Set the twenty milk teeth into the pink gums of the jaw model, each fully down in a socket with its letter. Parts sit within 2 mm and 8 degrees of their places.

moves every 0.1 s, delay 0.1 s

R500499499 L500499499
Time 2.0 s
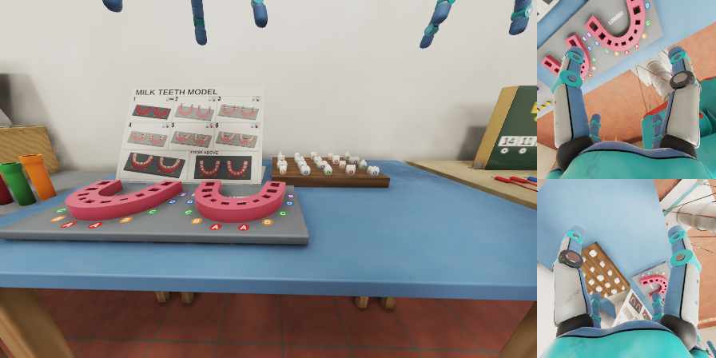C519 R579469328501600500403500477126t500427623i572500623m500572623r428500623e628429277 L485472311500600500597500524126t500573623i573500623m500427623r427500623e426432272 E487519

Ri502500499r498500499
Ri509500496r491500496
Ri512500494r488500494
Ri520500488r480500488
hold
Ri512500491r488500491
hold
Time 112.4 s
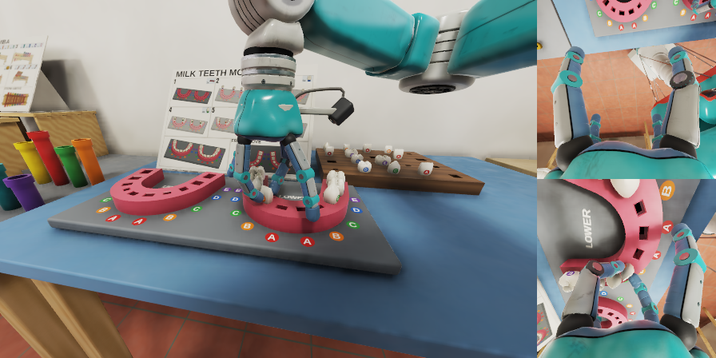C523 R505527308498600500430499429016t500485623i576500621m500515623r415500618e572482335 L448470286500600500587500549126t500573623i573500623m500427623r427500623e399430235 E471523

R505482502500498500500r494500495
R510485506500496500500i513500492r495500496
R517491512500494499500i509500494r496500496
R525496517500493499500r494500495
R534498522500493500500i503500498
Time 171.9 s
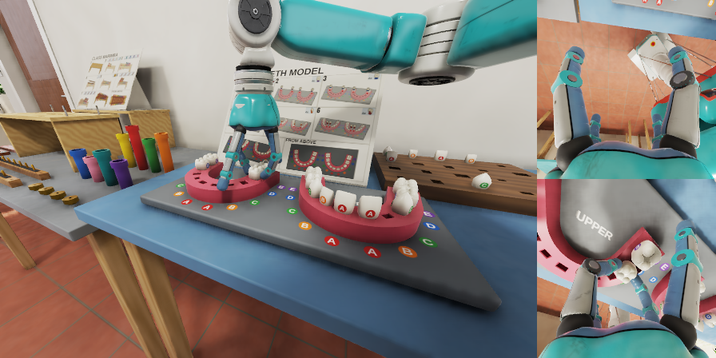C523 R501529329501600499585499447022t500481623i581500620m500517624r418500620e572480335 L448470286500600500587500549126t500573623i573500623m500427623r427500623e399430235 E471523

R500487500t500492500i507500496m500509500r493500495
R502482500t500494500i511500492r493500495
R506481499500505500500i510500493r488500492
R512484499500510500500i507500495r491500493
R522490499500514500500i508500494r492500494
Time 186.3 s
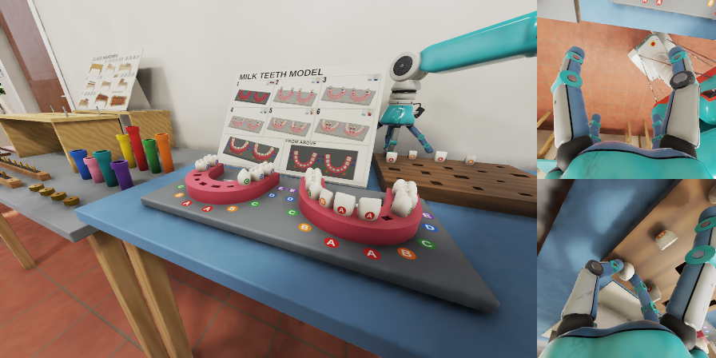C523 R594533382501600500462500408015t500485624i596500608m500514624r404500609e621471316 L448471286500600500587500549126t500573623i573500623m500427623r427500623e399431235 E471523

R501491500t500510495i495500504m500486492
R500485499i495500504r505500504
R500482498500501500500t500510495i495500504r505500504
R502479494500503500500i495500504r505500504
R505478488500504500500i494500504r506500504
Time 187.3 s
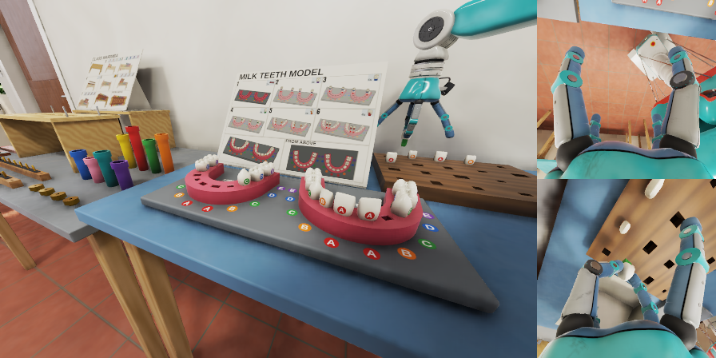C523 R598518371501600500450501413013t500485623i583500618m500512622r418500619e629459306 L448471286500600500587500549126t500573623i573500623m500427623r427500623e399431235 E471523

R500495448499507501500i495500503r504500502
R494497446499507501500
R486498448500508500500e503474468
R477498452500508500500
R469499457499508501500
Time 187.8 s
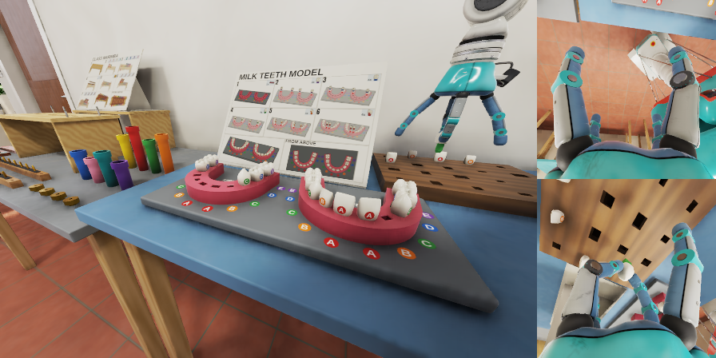C523 R594515340501600501437501423013t500485623i576500622m500512622r424500622e635439284 L448470286500600500587500549126t500573623i573500623m500427623r427500623e399431235 E471523

R461499463499508500500
R455499470499508500500
R451499478499508501500
R449499484500508501500
R447499489500508500500
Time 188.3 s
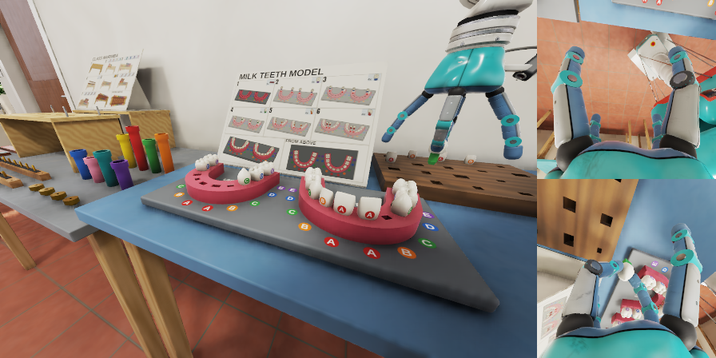C523 R574515324501600500427501432013t500485623i576500622m500512622r424500622e634443290 L448470286500600500587500549126t500573623i573500623m500427623r427500623e399430235 E471523

R446499493499508500500e470552562
R446499497499508501500
R445498499500508501500
R445499501500509500500
R446499503500508500500
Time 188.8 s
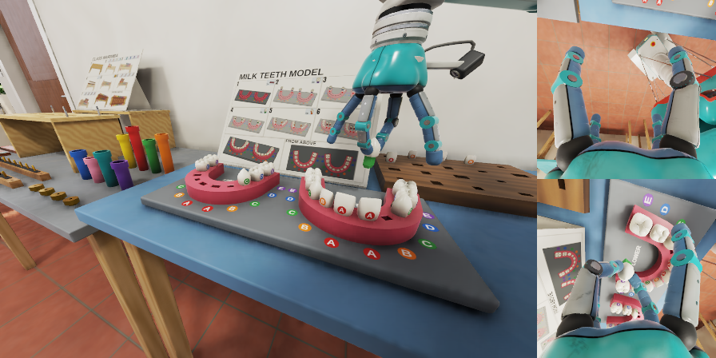C523 R540516321501600500416501445013t500485623i576500622m500512622r424500622e608471325 L448471286500600500587500549126t500573623i573500623m500427623r427500623e399431235 E471523

R446499505500508500500
R446498506500508500500
R447498507500508501500e448501514
R447499508500508501500e450492509
R447498509500508501500m500488494r501500500e450494505
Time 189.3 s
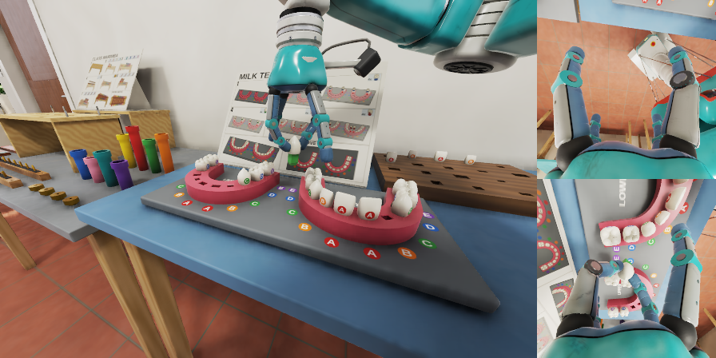C523 R510515325501600500409501459013t500485623i576500622m500512622r424500622e577473335 L448470286500600500587500549126t500573623i573500623m500427623r427500623e399430235 E471523

R447498510501508501500
R447499510501508500500
R448499511500508500500
R454499510500507501500
R463500508500507501500
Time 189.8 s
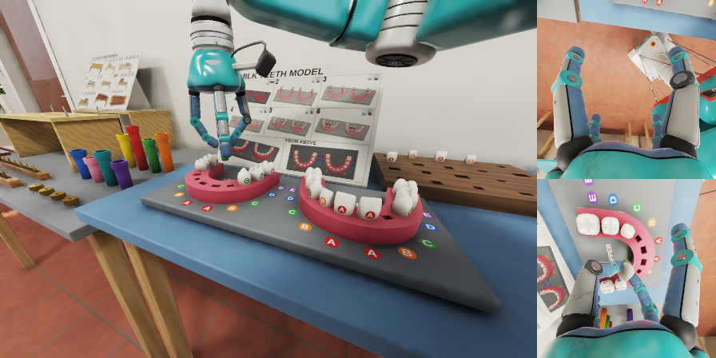C523 R484515330502600500404501472013t500485623i576500622m500513622r425500622e554473334 L448470286500600500587500549126t500573623i573500623m500427623r427500623e399430235 E471523

R474500506501506501500
R484500503501504501500
R493499501
hold
hold
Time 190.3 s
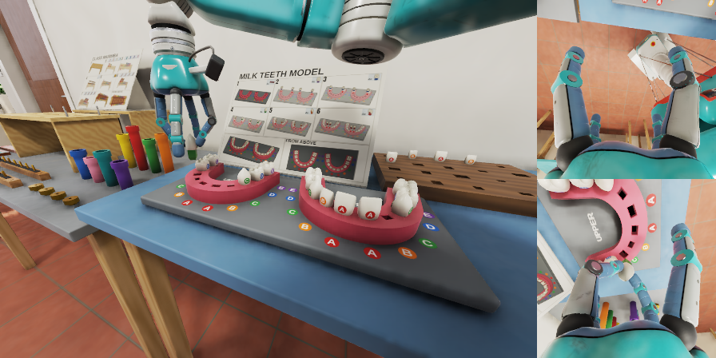C523 R470516333501600500402501481013t500485623i576500622m500513622r425500622e541472330 L448470286500600500587500549126t500573623i573500623m500427623r427500623e399430235 E471523

R501499499500501500500
hold
hold
R500506502501500500500
R500514504502501499500
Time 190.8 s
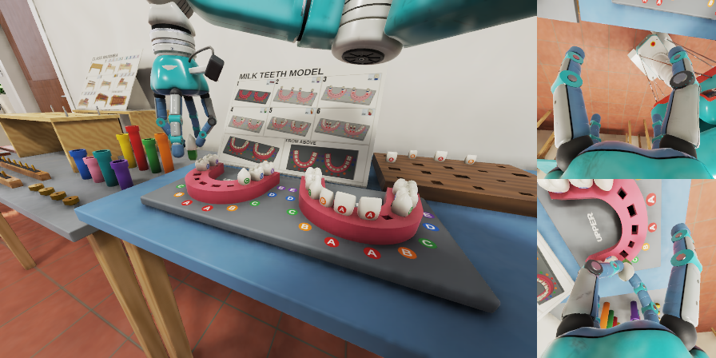C523 R470517334501600500402501482013t500485623i576500622m500513622r425500622e542473330 L448470286500600500587500549126t500573623i573500623m500427623r427500623e399430235 E471523

R500516503
R500514500
R501512499
R501510499
R500509500
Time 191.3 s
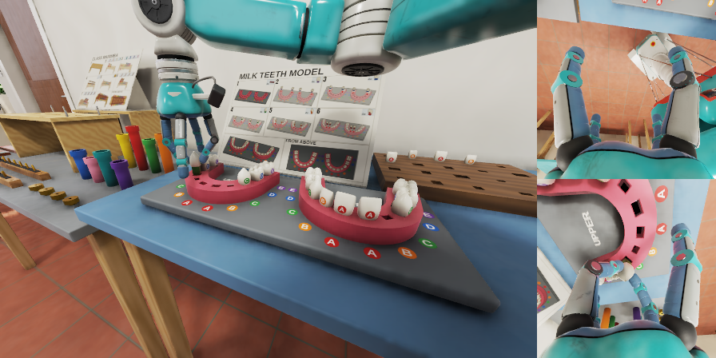C523 R471525335502600502402502483013t500485623i576500622m500513622r425500622e541477330 L448470286500600500587500549126t500573623i573500623m500427623r427500623e399430235 E471523

R500509500
R501507499
R501505499
hold
hold
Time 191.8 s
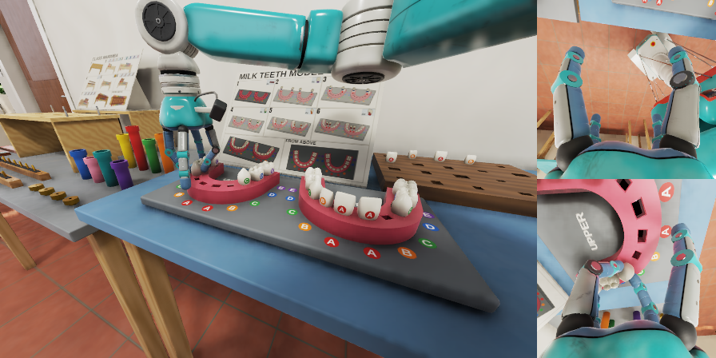C523 R470529335501600502402502483013t500486622i576500622m500513622r425500622e542480330 L448470286500600500587500549126t500573623i573500623m500427623r427500623e399430235 E471523

hold
Rt500505497m500494497
R500499500t500500501m500499500
Rt500498500m500501500
Rt500497500m500503500
R501497500t500497499m500504500
R501493499t500493500i506500497m500508500r494500497
R500486499t500495500i512500493m500508500r487500493
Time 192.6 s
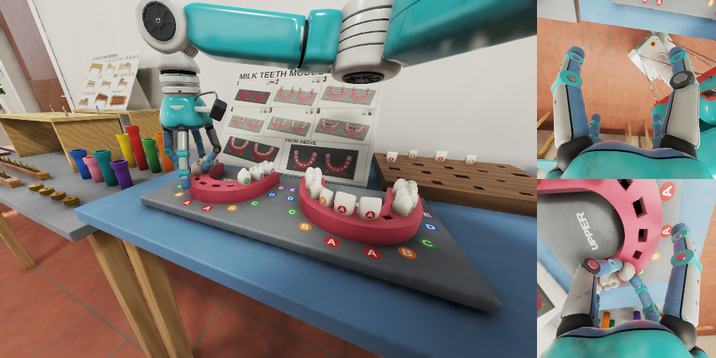C523 R471529335502600502402502483020t500482622i576500622m500516623r425500622e542479330 L448470286500600500587500549126t500573623i573500623m500427623r427500623e399430235 E471523

R501481499i514500491r486500492
R506481498500497500500i514500491r489500493
R513484497500493500500i510500493r491500493e513489505
R522490495500490500500i507500495m500501501r493500495e521494507
R532495494500489500500r495500496e532500509
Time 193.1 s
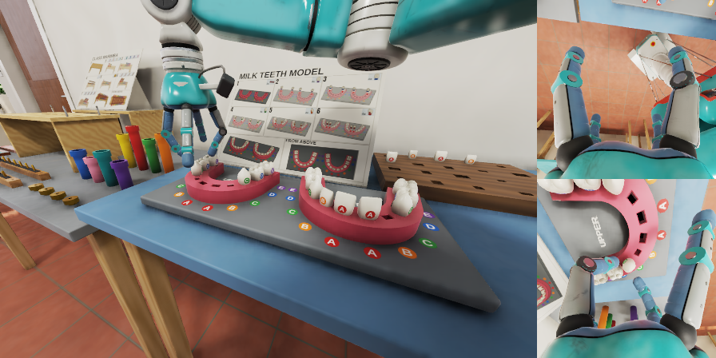C523 R474521334501600502403502476032t500477623i594500611m500523623r409500612e544475331 L448470286500600500587500549126t500573623i573500623m500427623r427500623e399430235 E471523

R543498492499489500500i502500498r497500497
R551498490499489500500r498500498
R554498490500488500500
R555499490500488499500i502500498r499500500
R555499491499489499500r499500500
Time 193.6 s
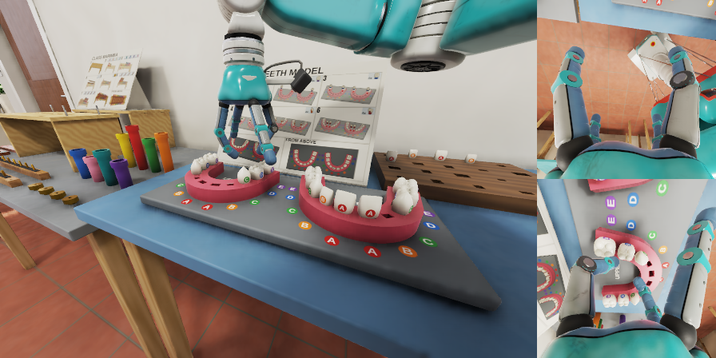C523 R503520329501600502412502453033t500477623i594500610m500524623r404500608e574475335 L448470286501600500587500549126t500573623i573500623m500427623r427500623e399430235 E471523

R555499491499489500500
R555499492500488500500
R555499493500488499500
R555499495499489499500e556484476
R555499497499489500500e555479469
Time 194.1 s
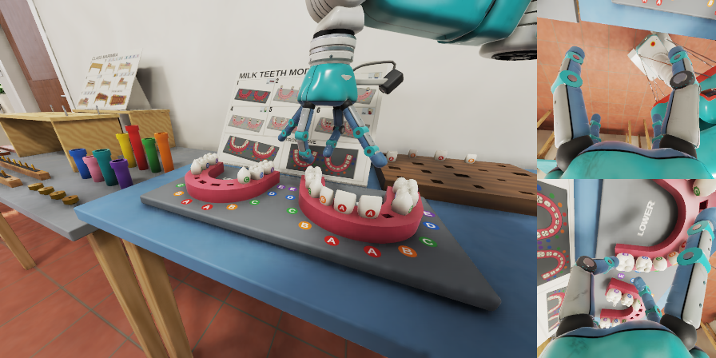C523 R531520326501600501423501436033t500477623i594500610m500524623r404500609e599472330 L448470286501600500587500549126t500573623i573500623m500427623r427500623e399430235 E471523

R555499498500488500500
R555499499500488499500
R555498502500489499500
R555498505500489500500
R554499508500488500500
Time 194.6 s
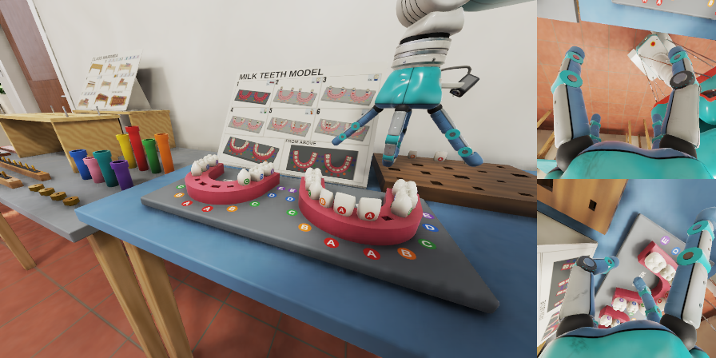C523 R561521326501600500439501421033t500477623i594500610m500524623r404500609e627458308 L448471286500600500587500549126t500573623i573500623m500427623r427500623e399431235 E471523

R554499512500488500500
R553499517500488500500
R551498522500488499500
R547499528500490499500e503496489
R543499534500493500500
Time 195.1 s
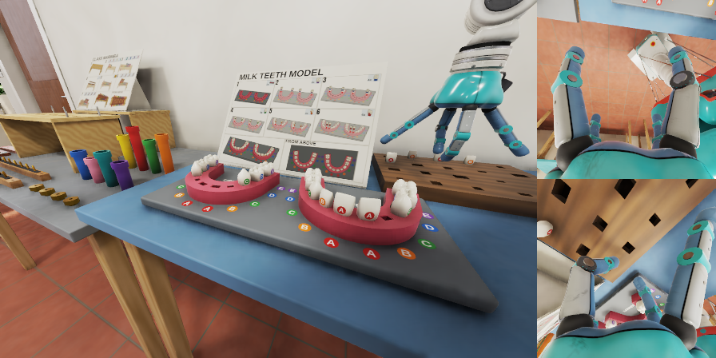C523 R590521335501600500457500410033t500477623i594500610m500524623r404500609e635441286 L448471286500600500587500549126t500573623i573500623m500427623r427500623e399431235 E471523

R536499540
R530500544
R522502549
R516505551
R509507547
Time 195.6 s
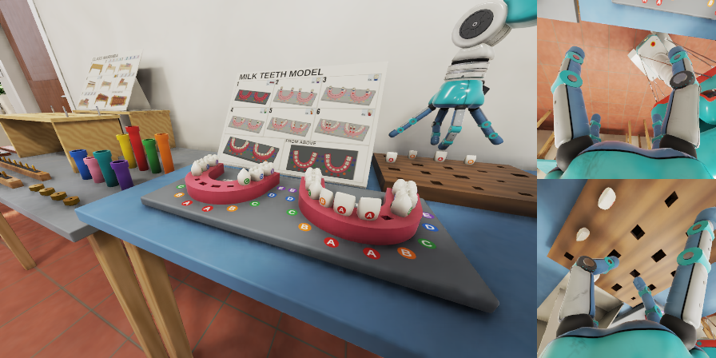C523 R607522360501600499461499408033t500477623i594500610m500524623r404500609e634448294 L448470286500600500587500549126t500573623i573500623m500427623r427500623e399430235 E471523

R504508539
R501507528
R500505517
R500502507
R500499501
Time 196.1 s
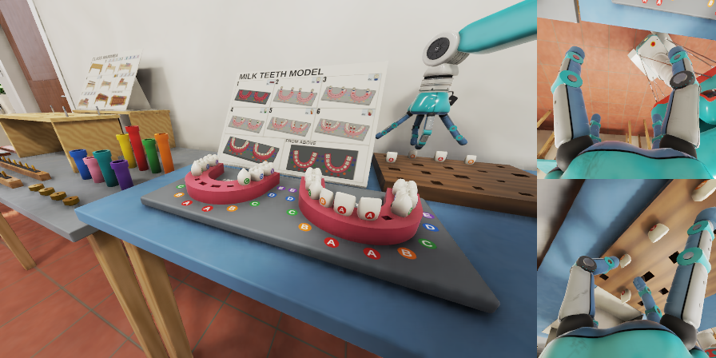C523 R609526376501600499461500408033t500477623i594500610m500524623r404500609e628461308 L448470286500600500587500549126t500573623i573500623m500427623r427500623e399430235 E471523

hold
hold
hold
R500507499t500504501i502500498m500494500
R500514499500499500500
R500515500t500504500m500494499
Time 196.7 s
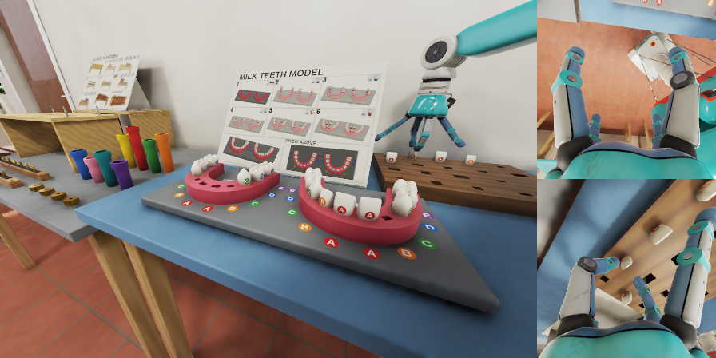C523 R608528376501600499462500408029t500479623i594500610m500522624r404500609e628461308 L448470286500600500587500549126t500573623i573500623m500427623r427500623e399431235 E471523

R501511500t500506500m500494500
R501506499t500506500m500494500
R500503499m500495500
Rt500505500m500494500
Rt500505500m500494500
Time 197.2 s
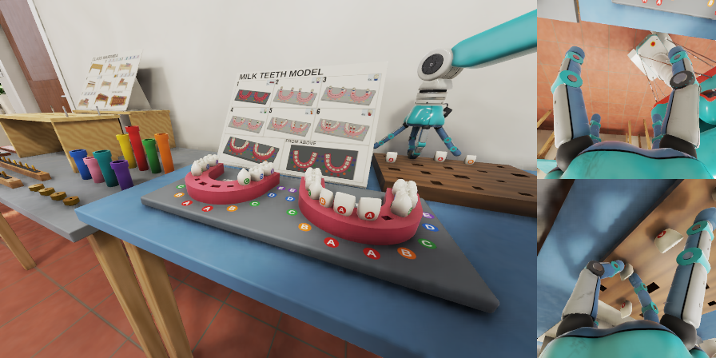C523 R609533376501600499462500407013t500487623i594500610m500514624r404500609e628464309 L448470286500600500587500549126t500573623i573500623m500427623r427500623e399430235 E471523

Rt500506500m500494500
Rt500503498i502500498m500495497
Rt500506496i500500499m500490494r501500501
Rt500510493i497500502m500485490r504500504
R500495499i495500504m500485491r507500506
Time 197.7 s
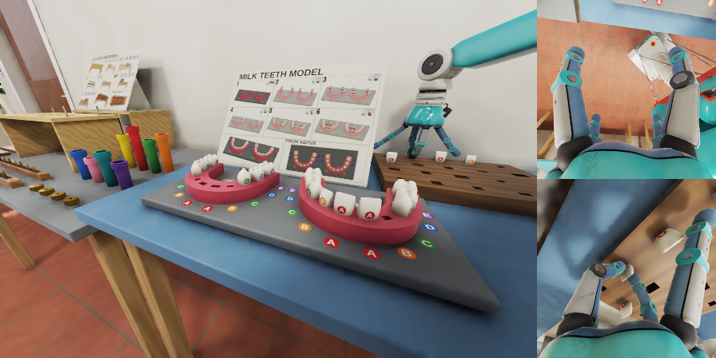C523 R608533376501600499462500407008t500489623i593500612m500511623r404500609e628464309 L448471286500600500587500549126t500573623i573500623m500427623r427500623e399430235 E471523

R500490499t500511494i495500503m500485491
R501485499i497500502r506500504
R501482498i498500501r505500504
R501479494500502500500r504500503
R501478488500503500500r505500503
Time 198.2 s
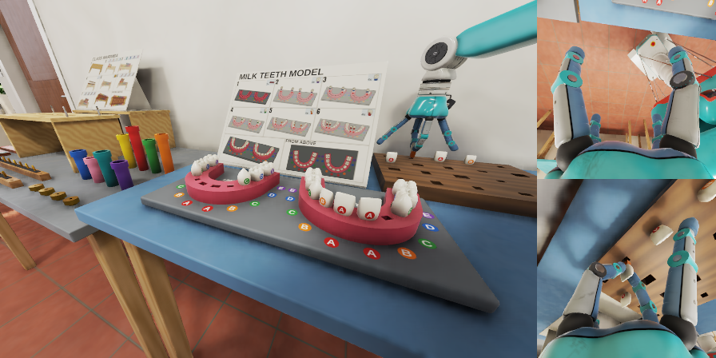C523 R609527376501600499462500408007t500489623i583500619m500510623r413500616e628462308 L448470286500600500587500549126t500573623i573500623m500427623r427500623e399430235 E471523

R500479478501504500500r503500502
R499481468500505500500
R496485457500506500500i503500498r502500501
R491488450500506500500
R483491449500505501500
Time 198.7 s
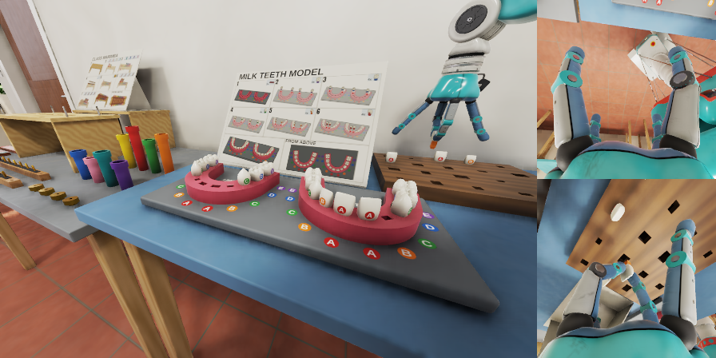C523 R607517359502600501453501412007t500489623i581500620m500510623r417500619e634450296 L448470286500600500587500549126t500573623i573500623m500427623r427500623e399430235 E471523

R476494452499505501500r502500501e504480472
R468497457499505500500
R462498463499505500500
R456498469500505501500r502500501
R452499475500505501500
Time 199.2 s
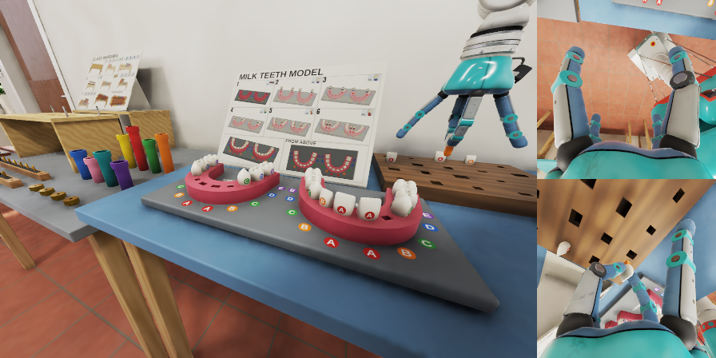C523 R591515335502600500445501417007t500489623i581500620m500510623r420500620e635439283 L448471286500600500587500549126t500573623i573500623m500427623r427500623e399431235 E471523

R450499481499506500500
R448499486499506500500
R447499489500505501500
R446499492500505501500
R446498495499506500500
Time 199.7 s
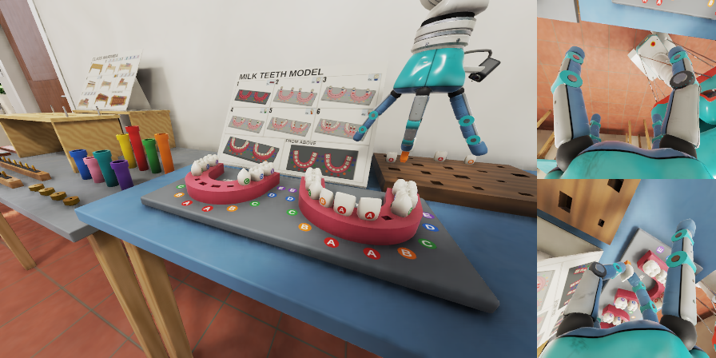C523 R562515327501600501437501422007t500489623i581500620m500510623r421500621e631452301 L448471286500600500587500549126t500573623i573500623m500427623r427500623e399431235 E471523

R446498497499506500500e455533550
R446499499500506500500
R446499499500506501500
R446499500500505501500
R446499502500505500500
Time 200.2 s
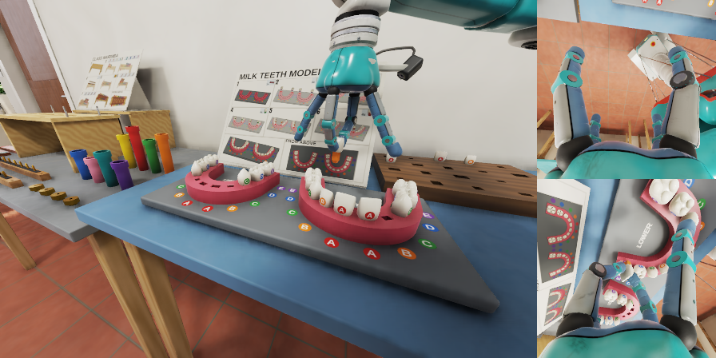C523 R532515326501600500429501430007t500489623i582500620m500510623r421500621e606469327 L448471286500600500587500549126t500573623i573500623m500427623r427500623e399430235 E471523

R446499502500505500500
R446498503501505501500
R447498503501505501500
R447499503500506500500
R446499503500506500500
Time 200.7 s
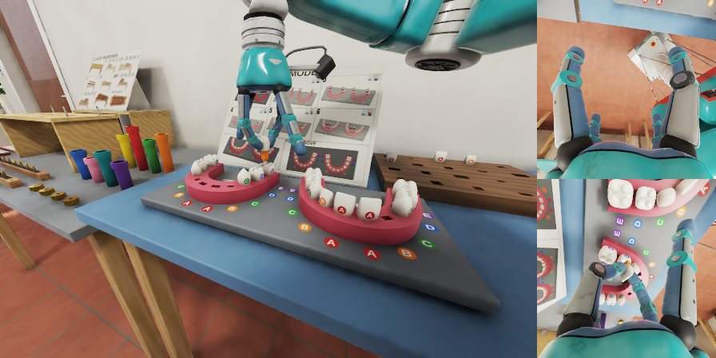C523 R501515328501600500422501437007t500489623i582500620m500510623r421500621e574474335 L448471286500600500587500549126t500573623i573500623m500427623r427500623e399430235 E471523

R447498503500505501500
R454499502501505501500
R462500501501505501500
R473500500500504501500
R483500500500503501500
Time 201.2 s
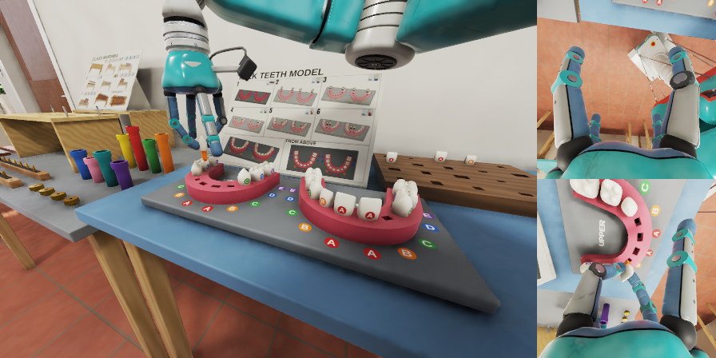C523 R476516329501600500416501446007t500489623i582500619m500510623r421500621e548474332 L448471286500600500587500549126t500573623i573500623m500427623r427500623e399430235 E471523

R492500500
hold
R501498499501500500500
hold
hold
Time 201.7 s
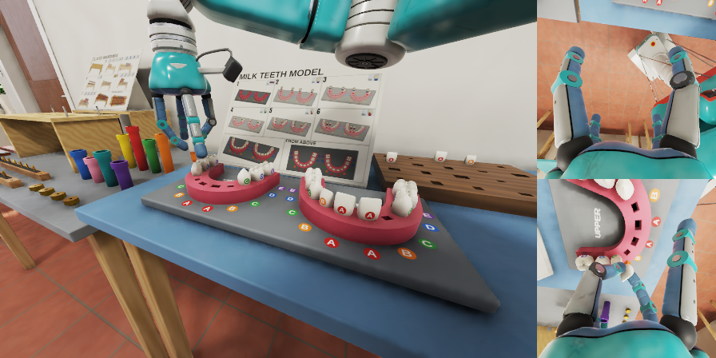C523 R473516329501600501415501447007t500489623i582500619m500510623r421500621e543474331 L448471286500600500587500549126t500573623i573500623m500427623r427500623e399431235 E471523

hold
R501507499
R501514499501499501500
R501516499
R501514500
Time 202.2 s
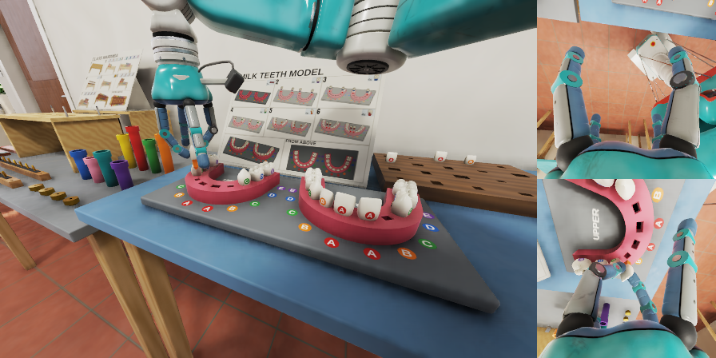C523 R473521329500600502415501447007t500489623i582500619m500510623r421500621e544477331 L448471286500600500587500549126t500573623i573500623m500427623r427500623e399430235 E471523

R501513499
R500511499
R500509499
R501509500
R501507500
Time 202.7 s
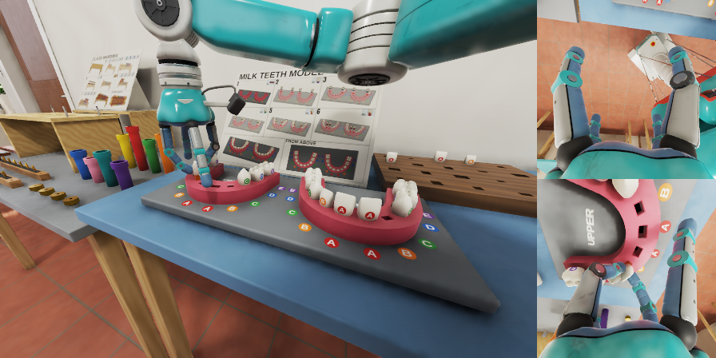C523 R473528329500600502416501446007t500489623i582500619m500510623r421500621e545480331 L448471286500600500587500549126t500573623i573500623m500427623r427500623e399431235 E471523

R501504500
R501502500
Re500496501
hold
hold
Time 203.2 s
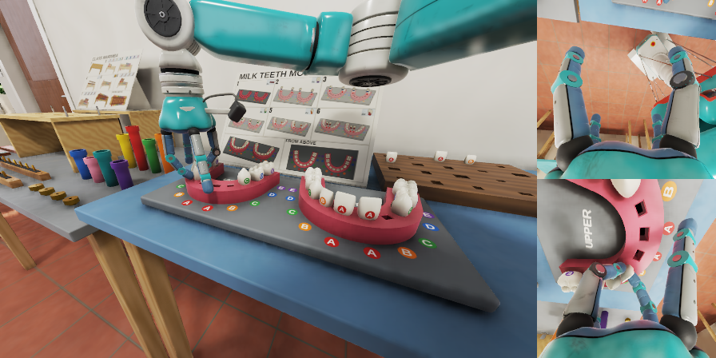C523 R473529329500600502416501446007t500490623i582500619m500511623r421500621e545480331 L448470286500600500587500549126t500573623i573500623m500427623r427500623e399430235 E471523

R501498500t500508496m500488494r501500500
Rt500503499i501500500m500496498
Rt500499500m500501500r499500500
R501498499t500498500m500502500r499500500
R500496499t500496500m500503500
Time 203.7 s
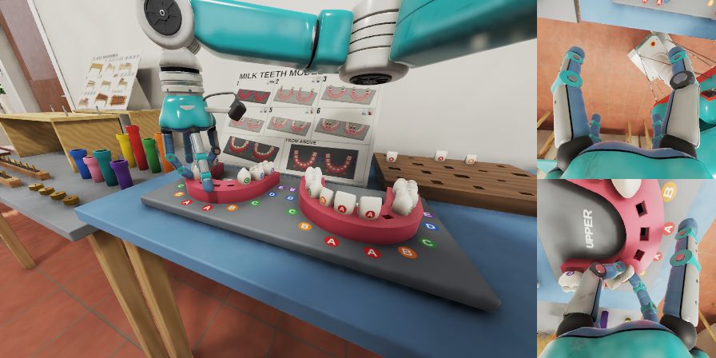C523 R473529329500600502416501447010t500489623i583500619m500513624r421500621e545480331 L448470286500600500587500549126t500573623i573500623m500427623r427500623e399430235 E471523

R500493499t500496500i499500501m500504500
R500487499t500490500i506500496m500510500r492500495
R501481499t500491500i509500494r488500492
R506481500500498500500i507500495r488500492
R512484500500497500500i505500496r490500492
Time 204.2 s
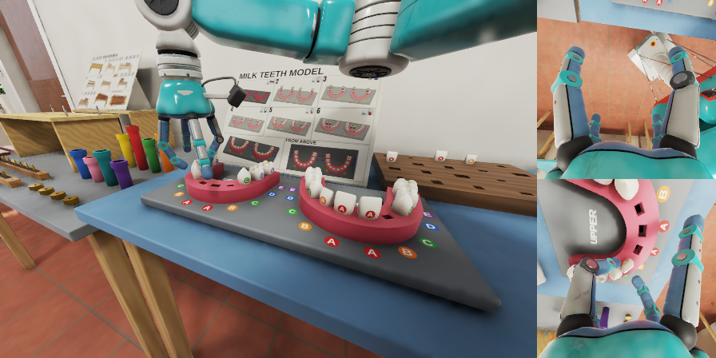C523 R473523329500600502416501446029t500479623i588500615m500521624r413500616e545477331 L448470286500600500587500549126t500573623i573500623m500427623r427500623e399430235 E471523

R522490501500496500500i503500497r493500494
R531494501500495500500i503500497
R541497501500495500500i504500497
R549498501500495499500i504500497
R554499500499495499500i504500496r499500499
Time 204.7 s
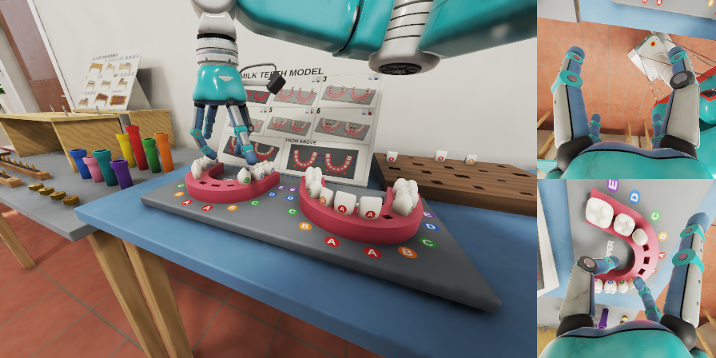C523 R490520330500600502421501439033t500477623i590500614m500524624r405500609e559476335 L448470286501600500587500549126t500573623i573500623m500427623r427500623e399430235 E471523

R554499498499495500500i503500497
R553499497500495500500i503500497
R553499497500495499500i506500494
R553499497500495499500
R553499497500496500500
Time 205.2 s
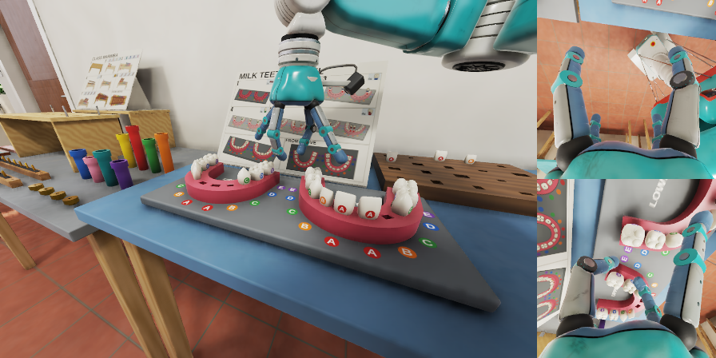C523 R523520330500600502428501431033t500477623i592500612m500524624r404500608e594474332 L448470286501600500587500549126t500573623i573500623m500427623r427500623e399430235 E471523

R553499496499496500500i503500497e553483476
R553498497500495499500i503500497
R553499498500495499500
R553499498500495500500
R553499500500495500500
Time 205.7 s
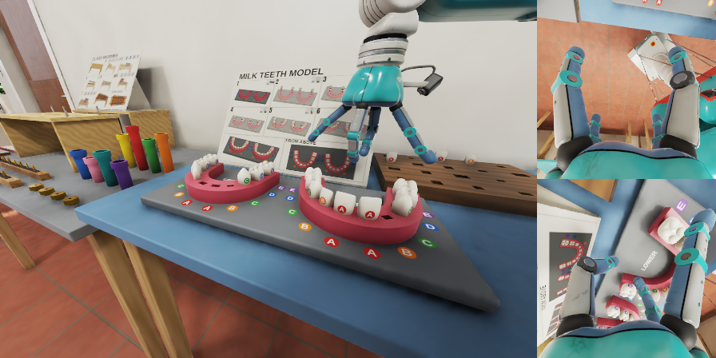C523 R549520329500600501433501426033t500477623i593500612m500524624r404500608e618466319 L448470286501600500587500549126t500573623i573500623m500427623r427500623e399430235 E471523

R553498501500495500500
R553498503500495499500
R553499505500495499500
R553499508500495500500
R552499511500495500500
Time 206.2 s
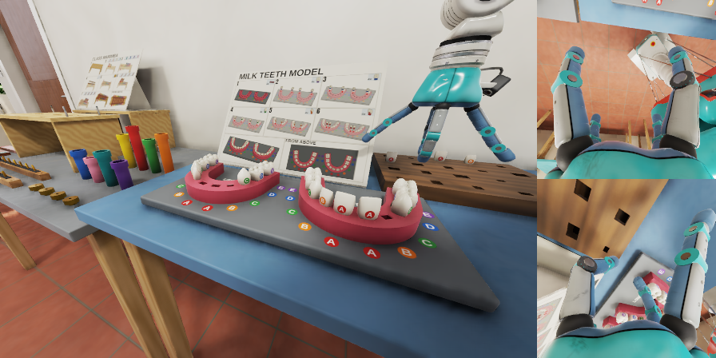C523 R581520331500600501441501419033t500477623i593500612m500524624r404500608e634442288 L448470286500600500587500549126t500573623i573500623m500427623r427500623e399430235 E471523

R551499513500495499500
R551499516500495499500
R550498520500495500500
R548499522500495500500
R546499525500495499500
